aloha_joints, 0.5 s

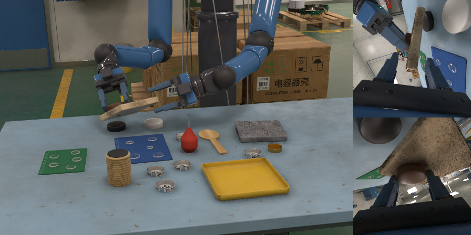R joints 29 -2 107 44 -64 -33, 558 -324 900, 82 26 -51, -13 95 27, 59. L joints -25 22 67 72 -59 -14, 555 -201 908, 13 -95 -27, 36 30 -88, 55. Torso joints 667. Base. Camera 2040 -30 1372, -94 -7 -33, -6 100 -3
[-0.430, 0.392, 1.167, 1.254, -1.026, -0.248, 0.59, 0.513, -0.043, 1.876, 0.776, -1.115, -0.585, 0.63, 0.667, 0.000, 0.000, 0.000]

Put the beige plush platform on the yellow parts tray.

[-0.340, 0.311, 1.330, 1.232, -1.139, -0.193, 0.59, 0.456, 0.026, 1.864, 0.590, -1.124, -0.370, 0.52, 0.667, 0.000, 0.000, 0.000]
